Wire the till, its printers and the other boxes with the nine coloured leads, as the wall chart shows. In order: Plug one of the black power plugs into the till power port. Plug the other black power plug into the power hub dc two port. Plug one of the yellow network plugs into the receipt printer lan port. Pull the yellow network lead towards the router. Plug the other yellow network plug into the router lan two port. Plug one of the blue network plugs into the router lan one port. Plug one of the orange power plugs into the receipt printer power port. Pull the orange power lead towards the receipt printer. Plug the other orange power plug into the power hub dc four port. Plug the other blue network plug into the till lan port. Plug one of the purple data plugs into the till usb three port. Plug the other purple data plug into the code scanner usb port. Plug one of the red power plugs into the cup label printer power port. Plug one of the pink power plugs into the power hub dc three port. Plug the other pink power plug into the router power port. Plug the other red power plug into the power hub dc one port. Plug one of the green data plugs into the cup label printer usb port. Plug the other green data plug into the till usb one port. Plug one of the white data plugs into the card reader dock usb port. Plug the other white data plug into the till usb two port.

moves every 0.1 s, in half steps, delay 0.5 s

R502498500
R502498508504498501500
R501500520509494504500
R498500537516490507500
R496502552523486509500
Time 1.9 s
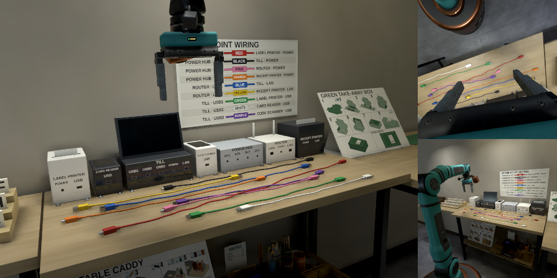C511 R490509417500600500406500466110

R494504565527482512500
R494508573532480513500
R493516577533478517500
R494526581533478517500
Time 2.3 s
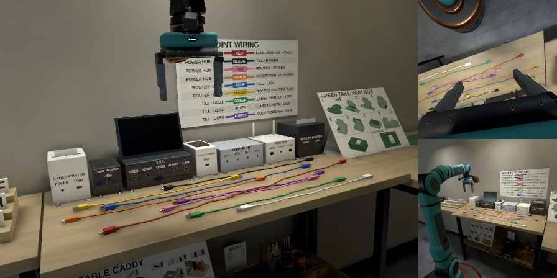C511 R490509419499600502407500464110

R492542582533478519500
R492558582533478519500
R491572578532478521500
R493580576532480521500
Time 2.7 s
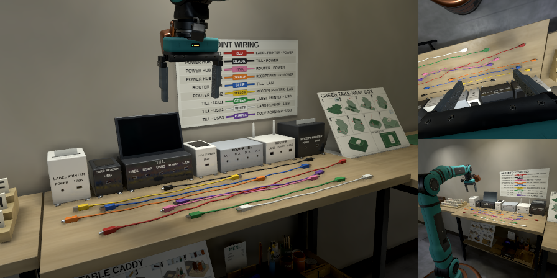C511 R489510429492598516411500455110

R493578569527482520500
R495570561524484517500
R496554546518488514500
R499540533512490509500
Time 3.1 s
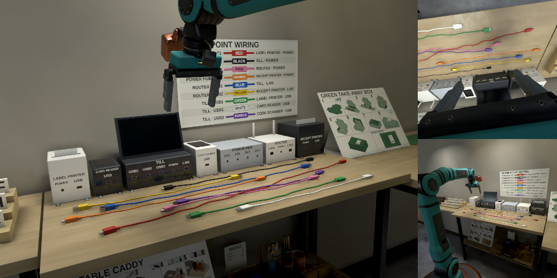C511 R487517442480593531417500445110

R500522518508494506500
hold
R501502504
hold
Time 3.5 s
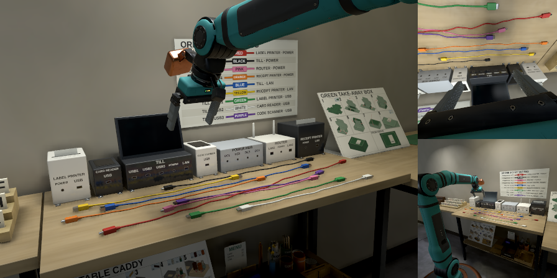C511 R486530453467585540423500437110

hold
hold
hold
hold
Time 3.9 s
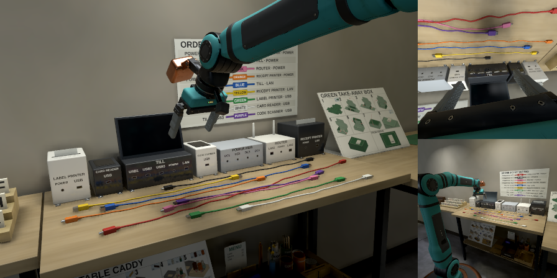C511 R486534457462582543425500434110

R501496496
R503494495
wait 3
R500500500500498500460
R492510510500490500460
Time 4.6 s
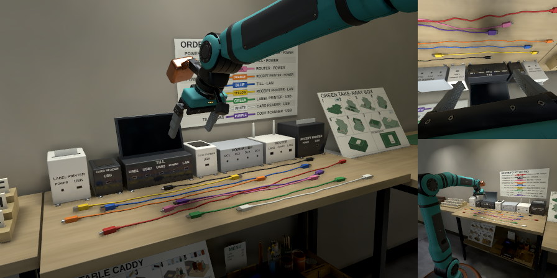C511 R485534457462582543425500434110

R484524520500480500460
R476538530500470502460
R471546535500460502462
R469548536500454502500
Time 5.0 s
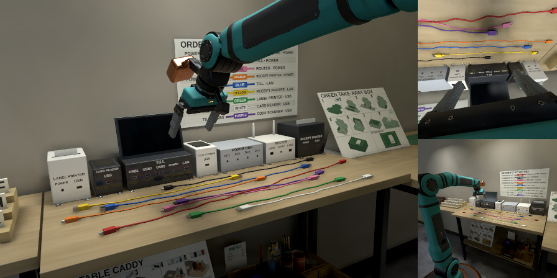C511 R486534456462582543425500434108

R471546535502452500500
R471546533500450500500
R473546533500450500500
R475546533500450502500
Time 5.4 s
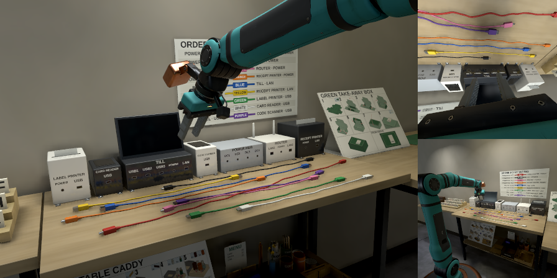C511 R483538460458582539432500426029

R473546533500450502500
R474546531500450502500
R472546531500450500500
R472548531500452500500
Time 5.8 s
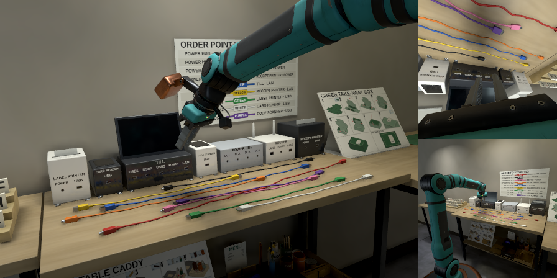C511 R478545465449582527454500411023

R473550533500454500500
R473550535500456500500
R475550534500462500500
R478542530498470500500
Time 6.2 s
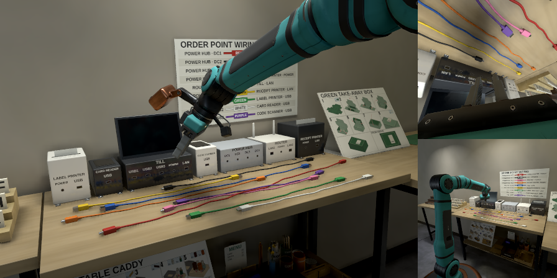C511 R474553471444582512480500402023

R482532521498480500500
R490518510
hold
hold
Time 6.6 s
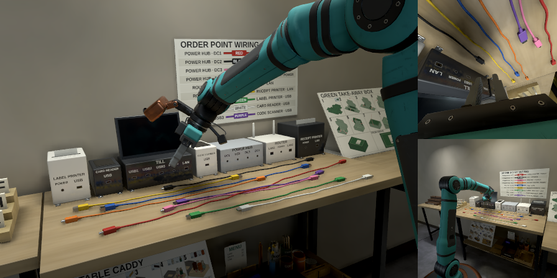C511 R469561476443582498505501400023

hold
R500512500502496500500
R498528499502490500500
R495544497500486500500
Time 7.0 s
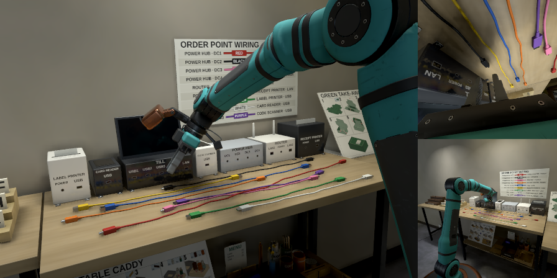C511 R466567480443582490516500401023

R495550497500486500500
R497546497
R500540498
R501530498
R501520498
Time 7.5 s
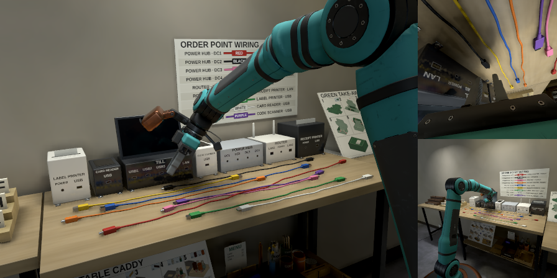C511 R466568480444582490518500402023

hold
hold
hold
R502498500500500500476
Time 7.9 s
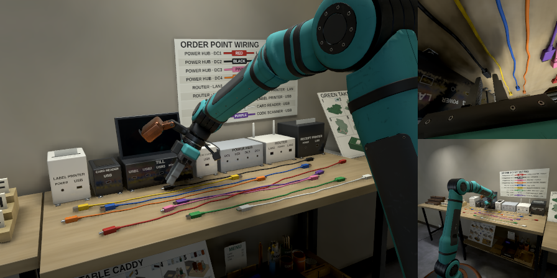C511 R465576479444582486524500403023

hold
hold
hold
hold
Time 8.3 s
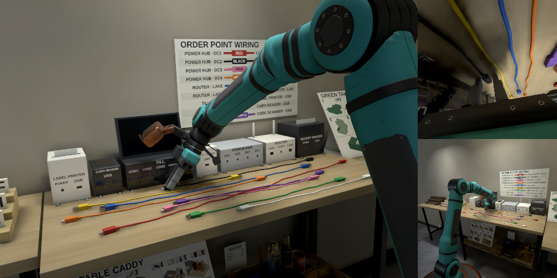C511 R465579479444582486524500403023

hold
R503478497500504500500
R505458497500510500500
R511432495500520500500
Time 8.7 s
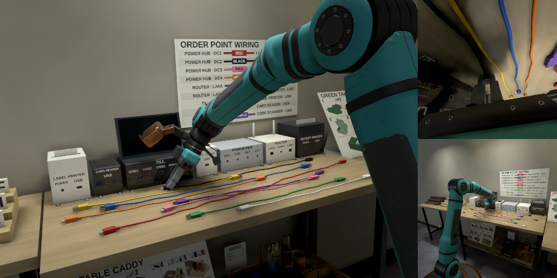C511 R465579479444582486524500403011

R517420494500530502500
R521426493502540501500
R521438493502548501500
R517460494502550500500
R513478495500552500500
R512490497500552500500
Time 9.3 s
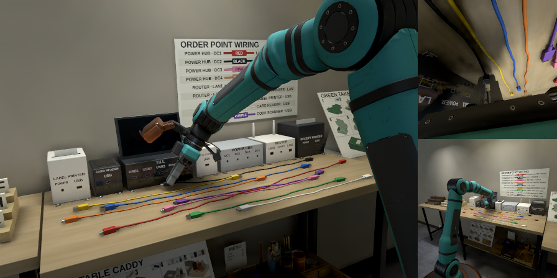C511 R466575479444582488520500402011

R512494497500552500500
R512494497502552500500
R511494495502552500500
R511496495502552501500
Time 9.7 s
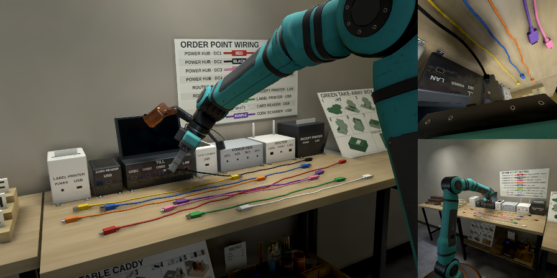C511 R469565478443582502497500400011

R514494497500552502500
R514496497500552502500
R512494497500550500500
R512498497502552500500
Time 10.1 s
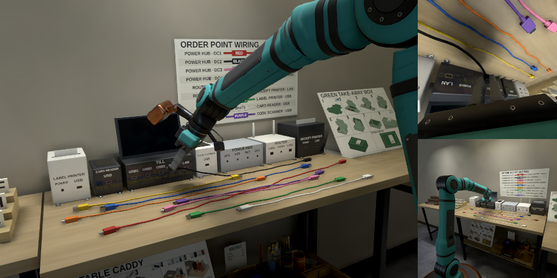C511 R470564478446582518469500405011

R509504502502552500500
R507518511502552500500
R503530522500548500500
R498538529500542500500
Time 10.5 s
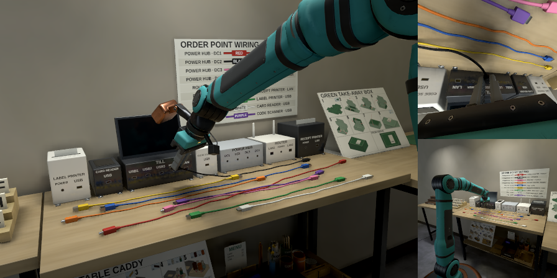C511 R472563478452582533443500418011

R494536534500534500500
R493524530
R493510522500512500500
hold
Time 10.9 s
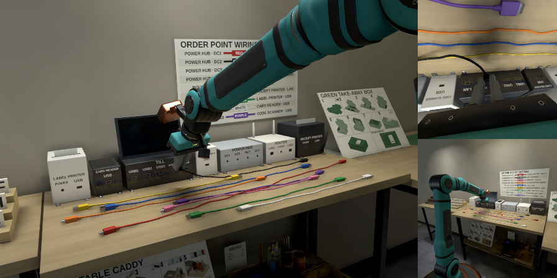C511 R474564478464582545423500437011

R499498504
hold
hold
R500498510
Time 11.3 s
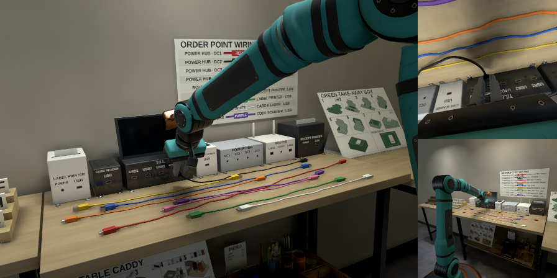C511 R473570483473582551411500454011

R497498523
R495498530500500502500
R493498530
R490498529
R490498527
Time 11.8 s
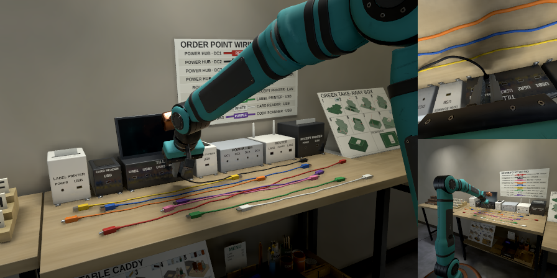C511 R472571485475582551410500455011

R489500525
R491502523
R492502520
hold
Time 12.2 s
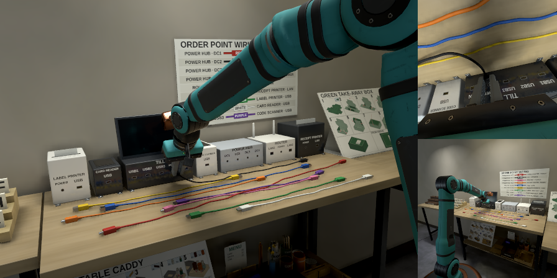C511 R471571489474582551411500455011

R494502512
hold
R494502512504500501500
hold
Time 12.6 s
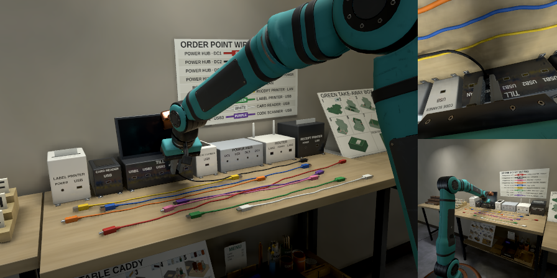C511 R470571492475582551410500456011

hold
hold
R493502514
R491502516
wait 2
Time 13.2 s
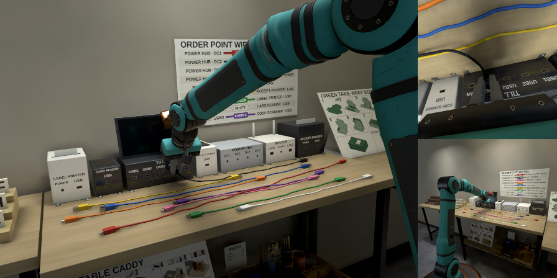C511 R470571492475582551411500455011

R494502512
R497500507
R500498502
R501498498
hold
R501498498
hold
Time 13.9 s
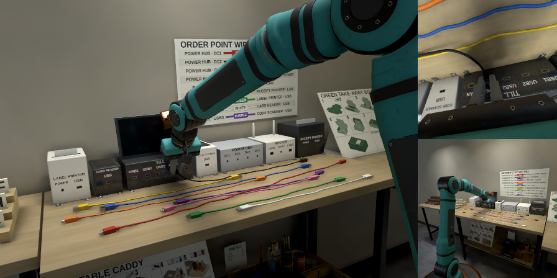C511 R470571492475583550411500455011

hold
R501498498500500502517
hold
hold
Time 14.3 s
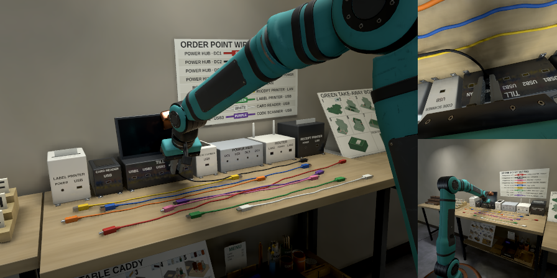C511 R470571492475582552411500455011

R502496500500500500500
R509486494
R517472484500504500500
R537454475500510500497
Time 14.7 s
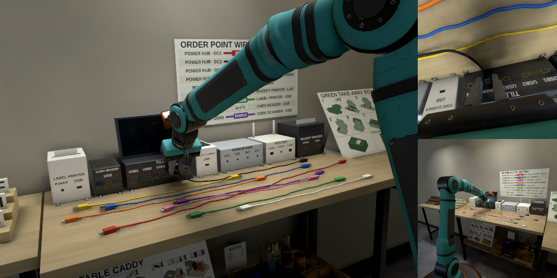C511 R470571492474582552411500455028

R561442472500520500500
R587446484500528500500
R606460504500534500500
R617476526500536500500
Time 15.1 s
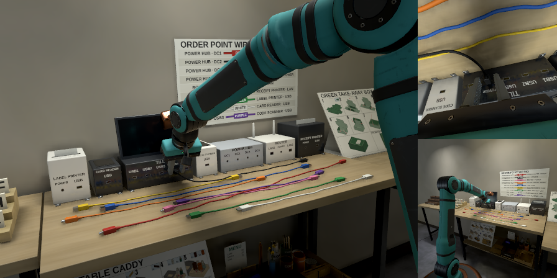C511 R470571491474582552411500455028

R621488546500536498500
R626492555500536498500
R627496561500536498500
R627496561500536500500
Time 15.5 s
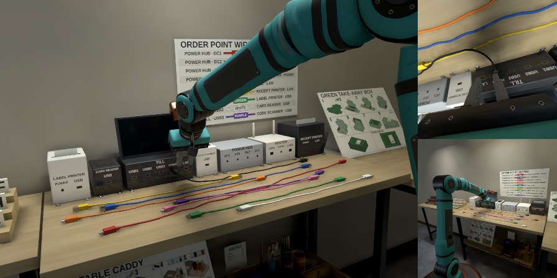C511 R479563488479581554406500465025

R627498563500536500500
R627498561500536500500
R627498561500536498500
R627498561500536498500
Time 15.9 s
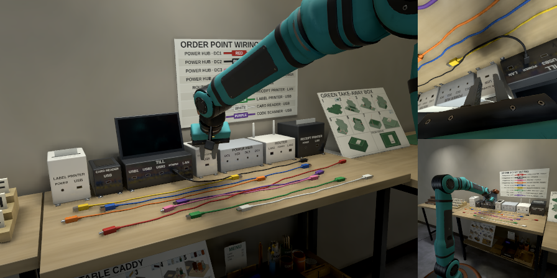C511 R498561495490582557401500484025

R625498563501536498500
R625500563502536500500
R625500563502536500500
R625498562502536500500
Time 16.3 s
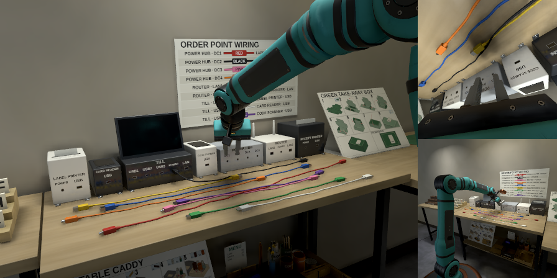C511 R518561505501582557400499503025

R627498561500536498500
R627498561500536498500
R627498561500536498500
R623500562500536498500
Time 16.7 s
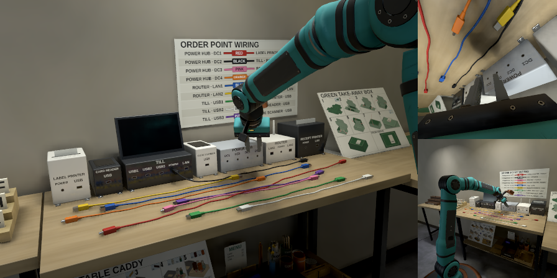C511 R537561515512582556403499522025

R620504559502536500500
R609510553501536498500
R595520546501532498500
R574526534500528498500
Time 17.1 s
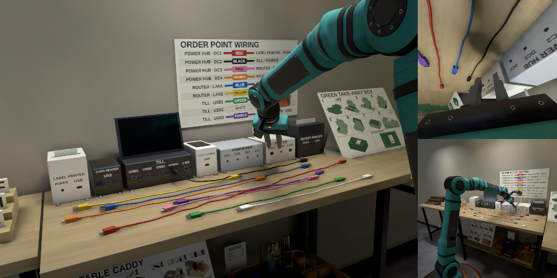C511 R557561525523582552409499541025

R551524523500520500500
R530518514500514500500
R513508505
hold
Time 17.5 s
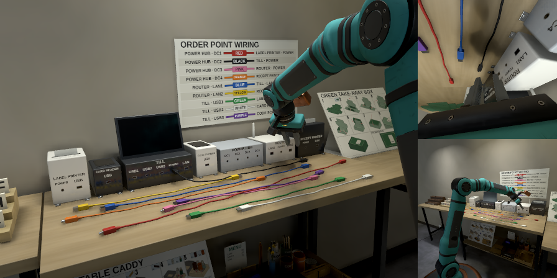C511 R575563535533582547419499558025

hold
hold
hold
hold
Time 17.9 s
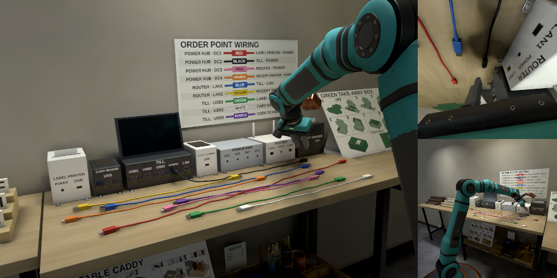C511 R584566539538582543425499567025

R498496499
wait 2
R498516499500504500500
R500536500500510500500
R500554500500512500500
R500558502502510500500
R500548500502508500500
R501536498500508500500
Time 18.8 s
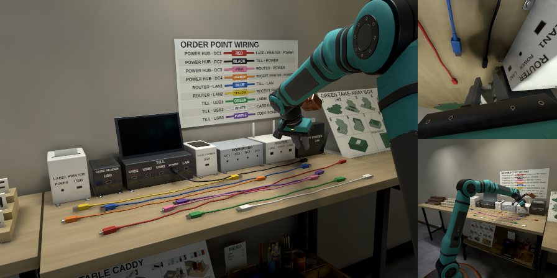C511 R584567539538582542426500567025

R503522493500516500500
R504508491500524500500
R504500489500526500500
R504498491500524498500
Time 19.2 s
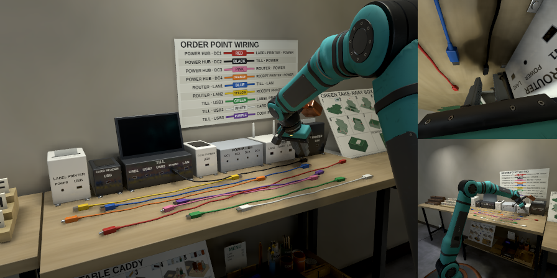C511 R584574540540582540430500571025

R502498491500516498500
R501498496
R499496496500504500500
R500496498500502500474
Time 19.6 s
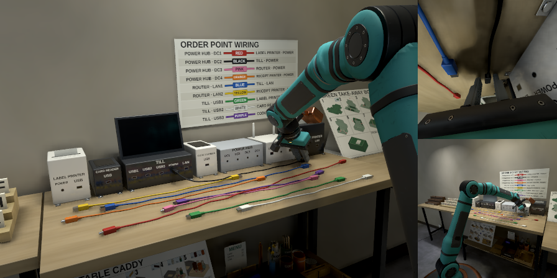C511 R585579539543582538435499576025

hold
hold
hold
hold
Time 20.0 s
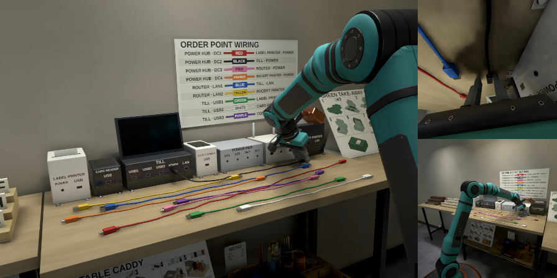C511 R585579538547582533443500582025

hold
R495480495500496500500
R490460492500490500500
R478436485500480500500
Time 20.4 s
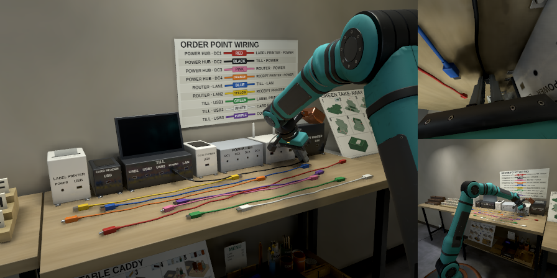C511 R585579538548582532444500583011

R466422475500470500500
R452426468500460500500
R440438463502454501500
R433458458500452502500
R428476455500450502500
R425486452500450500500
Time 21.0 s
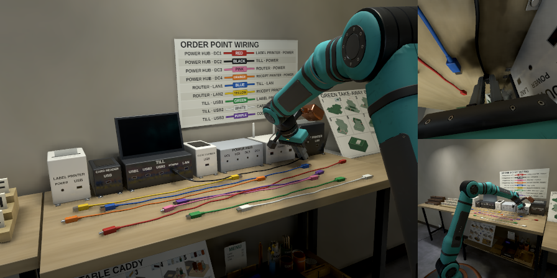C511 R584575538546582534441500580011

R425492452500450500500
R425494452500450500500
R425496452500450502500
R425496452500450502500
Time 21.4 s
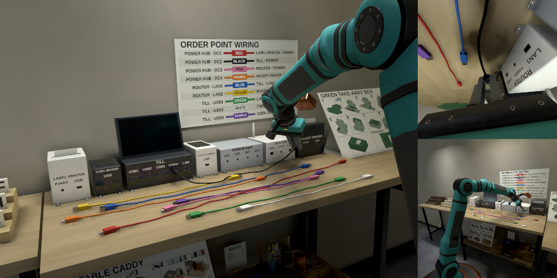C511 R576565533537582544424500565011

R425494452500450502500
R425494450500450500500
R425494450500450500500
R425496450500450500500
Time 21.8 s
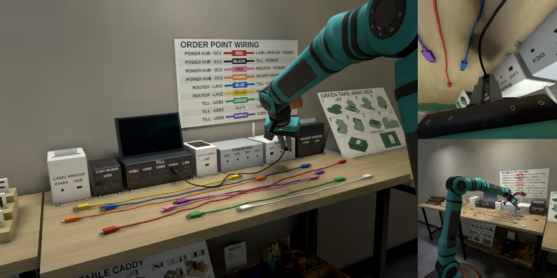C511 R564564525524582552409500542011

R425494452500450502500
R427500457500450502500
R428506465500450502500
R433522478500450500500
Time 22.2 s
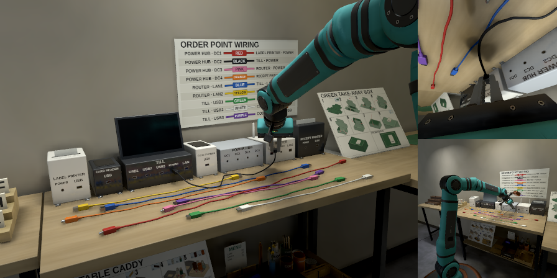C511 R552563518509582557401500516011

R437534494500452500500
R447538510500460502500
R457534518500468502500
R470520519500480502500
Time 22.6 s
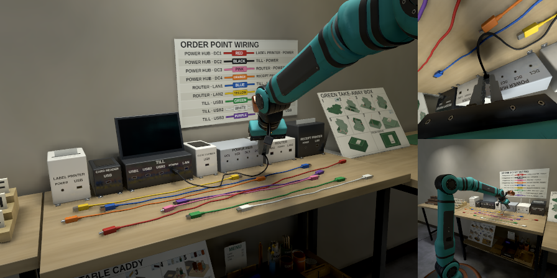C511 R541563510494582557401500489011

R481510517
hold
hold
R500498500500500500500
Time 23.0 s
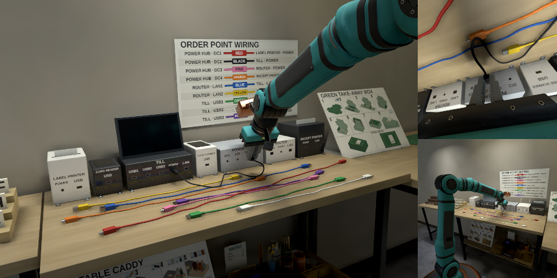C511 R530567508480582554407501463011

hold
hold
hold
hold
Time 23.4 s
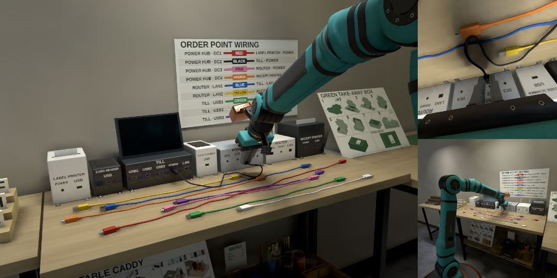C511 R526571511474582552411500455011

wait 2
R498498509
R492498520
R488498529
R486498530
R486498528
R487498525
R489500523
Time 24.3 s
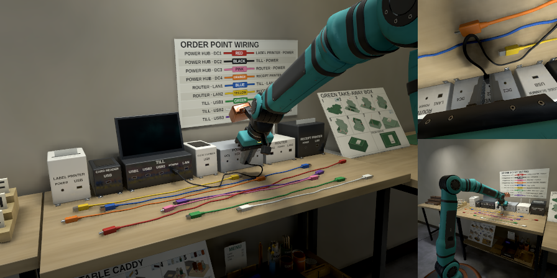C511 R526571512474582552411500455011

R489500523
hold
hold
hold
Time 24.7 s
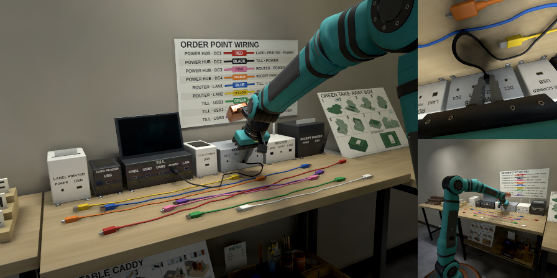C511 R524571517474582551410500455011

R496500507
R499498502
R500498500
R501498496
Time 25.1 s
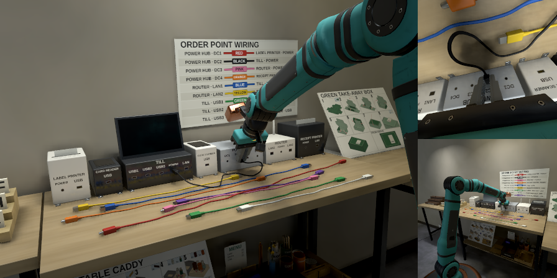C511 R523571518475583550411500455011

R501496496
hold
hold
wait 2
R501496498502500501517
